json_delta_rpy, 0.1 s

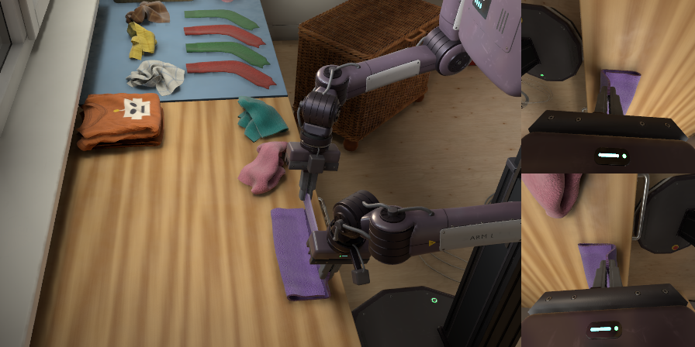R 389 -107 828, 12 21 -97, -99 1 -12, 4. L 393 122 827, 12 -21 -97, 99 0 12, 3. Base. Camera 645 842 1717, -12 -75 -65, -99 13 3

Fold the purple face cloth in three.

{"right": {"position": {"x": 4.7, "y": 0.0, "z": -1.6}, "rotation": {"roll": -0.2, "pitch": 3.2, "yaw": -0.1}, "grip": 0.00}, "left": {"position": {"x": 3.9, "y": -0.1, "z": -1.3}, "rotation": {"roll": -0.1, "pitch": 3.0, "yaw": 0.0}, "grip": 0.00}}
